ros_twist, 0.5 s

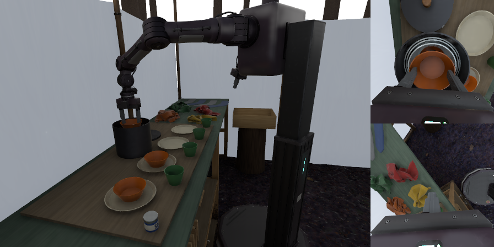R 438 -297 1065, 31 0 -95, -95 -1 -31, 0. L 487 509 977, 0 0 -100, -83 -56 0, 77. Base. Camera -447 923 1266, 73 -61 -30, -65 -76 -4

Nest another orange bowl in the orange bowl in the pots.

right_twist: {linear: {x: 0.000, y: 0.000, z: 0.000}, angular: {x: 0.00, y: 0.00, z: 0.00}}
right_gripper: {position: 0.000}
left_twist: {linear: {x: 0.001, y: -0.001, z: -0.185}, angular: {x: 0.01, y: -0.01, z: 0.00}}
left_gripper: {position: 0.080}
cmd_vel: {linear: {x: 0.000, y: 0.000}, angular: {z: 0.000}}
